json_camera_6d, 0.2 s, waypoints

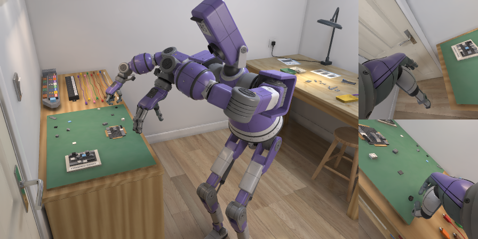R -388 -91 1799, 0 89 45, -77 30 -57, 12, tips 18 28 107, 17 66 108, 6 44 74, -10 40 66. L -113 14 1107, 0 89 46, 73 -31 61, 96, tips 15 12 123, 21 -106 124, 4 -106 125, -13 -107 122. Base. Camera 766, 0 -89 -46
{"right": {"position": [-0.388, -0.091, 1.799], "rotation": [0.643, 0.345, -0.684, -0.766, 0.295, -0.571], "gripper": 0.012, "thumb": [0.018, 0.028, 0.107], "index": [0.017, 0.066, 0.108], "middle": [0.006, 0.044, 0.074], "ring": [-0.010, 0.040, 0.066]}, "left": {"position": [-0.113, 0.014, 1.107], "rotation": [-0.685, -0.331, 0.649, 0.729, -0.313, 0.609], "gripper": 0.096, "thumb": [0.015, 0.012, 0.123], "index": [0.021, -0.106, 0.124], "middle": [0.004, -0.106, 0.125], "ring": [-0.013, -0.107, 0.122]}, "base": [0.000, 0.000, 0.000]}

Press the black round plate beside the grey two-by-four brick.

{"right": {"position": [-0.388, -0.091, 1.799], "rotation": [0.642, 0.346, -0.684, -0.767, 0.295, -0.570], "gripper": 0.012, "thumb": [0.018, 0.027, 0.107], "index": [0.017, 0.066, 0.108], "middle": [0.006, 0.044, 0.074], "ring": [-0.010, 0.040, 0.065]}, "left": {"position": [-0.113, 0.013, 1.107], "rotation": [-0.684, -0.331, 0.650, 0.729, -0.313, 0.608], "gripper": 0.096, "thumb": [0.015, 0.012, 0.123], "index": [0.021, -0.106, 0.124], "middle": [0.004, -0.106, 0.125], "ring": [-0.013, -0.107, 0.122]}, "base": [0.000, 0.000, 0.000]}
